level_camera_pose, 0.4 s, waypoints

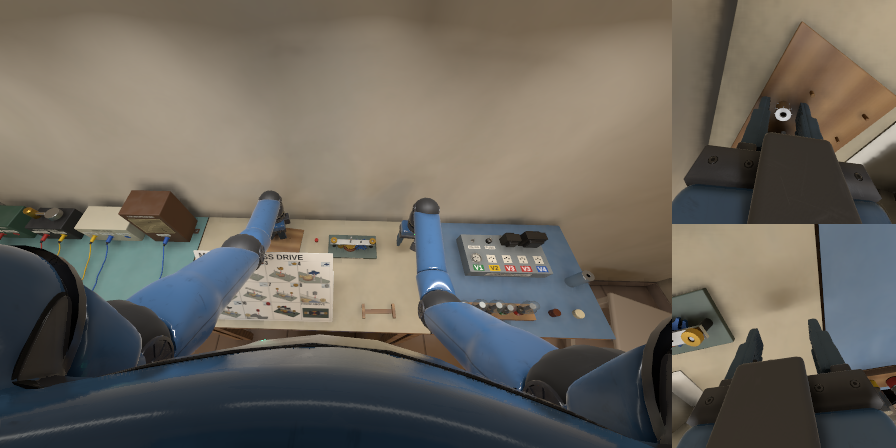R 277 851 426, 0 100 0, 100 0 -8, 60. L -228 916 506, 0 100 0, 23 0 -97, 35. Base. Camera 941, 0 86 51, 100 0 0
R569713357500600500600500492060 L443729377500600500523500403035 B500500500

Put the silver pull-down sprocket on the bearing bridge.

R569713357500600500600500493060 L443729377500600500523500403000
